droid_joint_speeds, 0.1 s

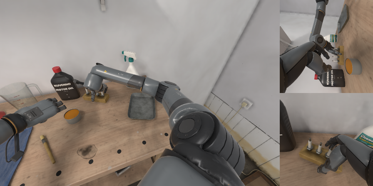R joints 44 54 -33 86 -150 80 -85, 688 -291 41, 31 18 -94, 50 -87 0, 80, tips 17 -1 123, 28 95 125, 6 95 125, -17 95 121. L joints 103 56 -103 101 -144 -8 -160, 592 -68 156, 69 -39 -62, 25 92 -30, 11, tips 16 -27 124, 25 -65 125, 6 -44 75, -13 -40 66. Torso joints 642. Camera 107 -63 526, 51 -57 -65, -75 -67 0

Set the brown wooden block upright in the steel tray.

[-0.03, -0.03, -0.03, -0.04, -0.04, -0.07, 0.02, 0.16, 0.000, 0.000, 0.000, 0.000, 0.000, 0.000, 0.000, 0.000, 0.000, 0.000, 0.000, 0.000, 0.00, -0.01, 0.00, -0.01, 0.00, -0.01, 0.00, 0.89, 0.000, 0.000, 0.000, 0.000, 0.000, 0.000, 0.000, 0.000, 0.000, 0.000, 0.000, 0.000, 0.000]
